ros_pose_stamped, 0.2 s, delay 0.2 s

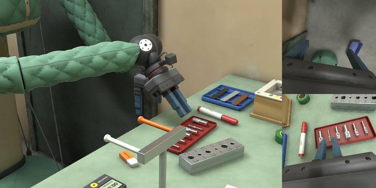R 948 -78 868, 70 -3 -71, -5 -100 0, 17. L 727 75 770, 0 0 -100, 0 -100 0, 110. Camera 1438 -976 1355, -53 75 -39, 82 57 -1
right_pose: {position: {x: 0.9484, y: -0.0777, z: 0.8679}, orientation: {x: 0.925, y: -0.024, z: 0.379, w: 0.008}}
right_gripper: {position: 0.0171}
left_pose: {position: {x: 0.7270, y: 0.0746, z: 0.7699}, orientation: {x: -1.000, y: 0.000, z: 0.001, w: 0.001}}
left_gripper: {position: 0.1100}

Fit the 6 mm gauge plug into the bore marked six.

right_pose: {position: {x: 0.9534, y: -0.0782, z: 0.8629}, orientation: {x: 0.925, y: -0.024, z: 0.379, w: 0.008}}
left_pose: {position: {x: 0.7269, y: 0.0746, z: 0.7699}, orientation: {x: -1.000, y: 0.000, z: 0.001, w: 0.001}}
